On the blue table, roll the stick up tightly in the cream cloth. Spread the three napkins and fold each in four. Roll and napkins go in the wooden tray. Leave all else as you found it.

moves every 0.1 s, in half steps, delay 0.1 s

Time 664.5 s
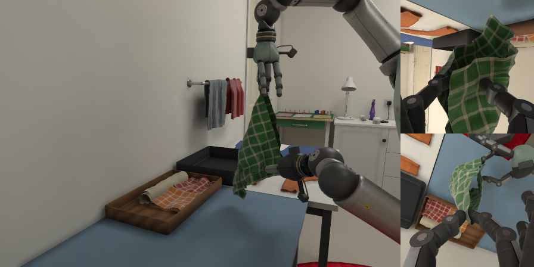C511 R548509472499600500507500400000t500490646i523578645m500507648r477578645e621433499 L556568458475534591404500473028t500524645i523400631m500478647r477402633e625588361

L504502499t500495500m500505500
L506502499t500495500m500505500
Lt500495500m500505500
L503504497t500495500m500505500
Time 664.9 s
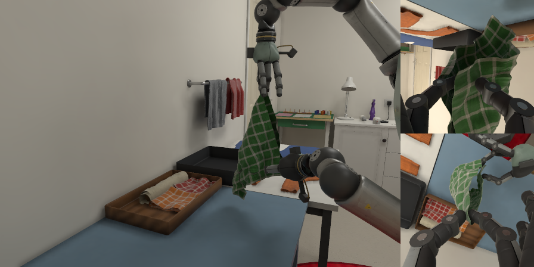C511 R548509472499600500507500400000t500490646i523578645m500507648r477578645e621433499 L556568457475534591404500473017t500518645i523400631m500484647r477402633e626588361

L503504497t500495500m500505500
Lt500495500m500505500
L506502499t500495500m500505500
Lt500495500m500505500
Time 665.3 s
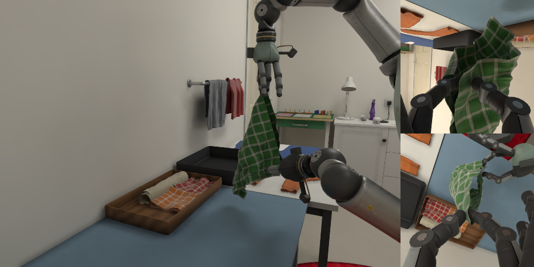C511 R548509472499600500507500400000t500490646i523578645m500507648r477578645e621433499 L557568457475534591404500473006t500513645i523400631m500489647r477402633e626588360

L506504499t500495500m500505500
Lt500495500m500506500
L503502497t500495500m500506500
L503502497t500494499m500507499
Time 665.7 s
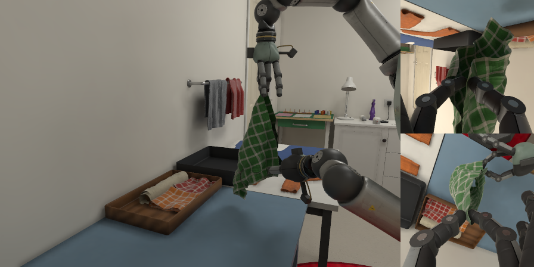C511 R548509472499600500507500400000t500490646i523578645m500507648r477578645e621433499 L557568457475534591404500473000t500510646i523400631m500493648r477402633e627588360

Lt500497499m500505498
Lt500492496i500499499m500512494r500496497
Lt500488494i500502502m500518491r500499500
Lt500486493i500506504m500521489r500504503
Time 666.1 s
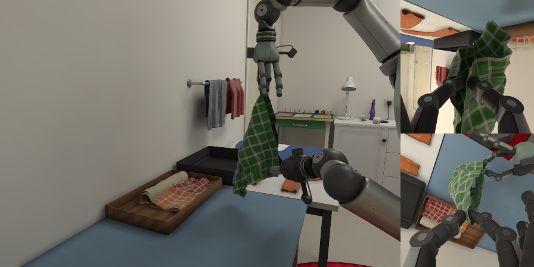C511 R548509472499600500507500400000t500490646i523578645m500507648r477578645e621433499 L558568457475534591404500473000t500510646i523400632m500493648r477401632e627588360

Li500507505r500507506
Li500507505r500507505
Li500507504r500504503
Li500507504r500503502
